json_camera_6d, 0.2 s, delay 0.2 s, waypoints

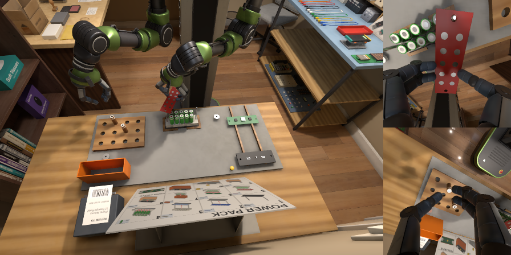R -365 -112 686, -3 54 84, 77 -53 37, 18, tips 0 -18 146, 12 17 146, -12 17 147. L -83 -133 768, -5 54 84, -95 -29 13, 35, tips 0 26 129, 12 -26 130, -12 -26 130. Base. Camera 688, 3 -55 -84
{"right": {"position": [-0.365, -0.112, 0.686], "rotation": [-0.643, -0.652, 0.401, 0.765, -0.527, 0.370], "gripper": 0.018, "thumb": [0.000, -0.018, 0.146], "index": [0.012, 0.017, 0.146], "middle": [-0.012, 0.017, 0.147]}, "left": {"position": [-0.083, -0.133, 0.768], "rotation": [-0.314, 0.791, -0.525, -0.948, -0.289, 0.133], "gripper": 0.035, "thumb": [0.000, 0.026, 0.129], "index": [0.012, -0.026, 0.130], "middle": [-0.012, -0.026, 0.130]}, "base": [0.000, 0.000, 0.000]}

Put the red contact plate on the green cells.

{"right": {"position": [-0.365, -0.112, 0.686], "rotation": [-0.648, -0.648, 0.401, 0.761, -0.531, 0.372], "gripper": 0.018, "thumb": [0.000, -0.017, 0.146], "index": [0.012, 0.016, 0.146], "middle": [-0.012, 0.018, 0.147]}, "left": {"position": [-0.082, -0.140, 0.757], "rotation": [-0.314, 0.789, -0.529, -0.949, -0.286, 0.137], "gripper": 0.021, "thumb": [0.000, 0.023, 0.128], "index": [0.012, -0.024, 0.130], "middle": [-0.012, -0.024, 0.130]}, "base": [0.001, -0.001, 0.000]}
